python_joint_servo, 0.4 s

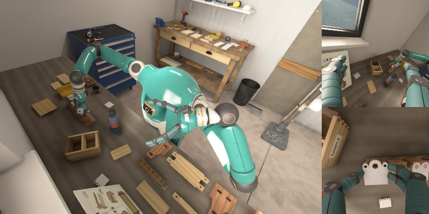R joints 65 97 -51 123 -90 80 -45, 400 -367 966, 14 -5 -99, 1 -100 5, 51, tips 0 -34 145, 12 34 146, -12 34 146. L joints 49 70 30 137 -78 76 -47, 352 185 1293, 61 -74 -29, -66 -68 33, 126, tips 0 75 145, 12 -74 147, -12 -74 147. Torso joints 466. Base. Camera 593 401 1673, -57 -44 -69, -67 73 9
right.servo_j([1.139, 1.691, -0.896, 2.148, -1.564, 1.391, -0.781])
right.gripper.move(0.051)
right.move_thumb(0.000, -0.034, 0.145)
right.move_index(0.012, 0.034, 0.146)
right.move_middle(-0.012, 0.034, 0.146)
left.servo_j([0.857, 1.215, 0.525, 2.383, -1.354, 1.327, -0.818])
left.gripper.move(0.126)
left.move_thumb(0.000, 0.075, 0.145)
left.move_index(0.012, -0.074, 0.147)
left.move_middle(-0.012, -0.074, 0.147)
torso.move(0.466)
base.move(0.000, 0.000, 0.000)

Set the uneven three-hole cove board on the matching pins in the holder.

right.servo_j([1.070, 1.741, -0.916, 2.168, -1.445, 1.385, -0.851])
right.gripper.move(0.036)
right.move_thumb(0.000, -0.006, 0.136)
right.move_index(0.012, 0.012, 0.141)
right.move_middle(-0.012, 0.012, 0.141)
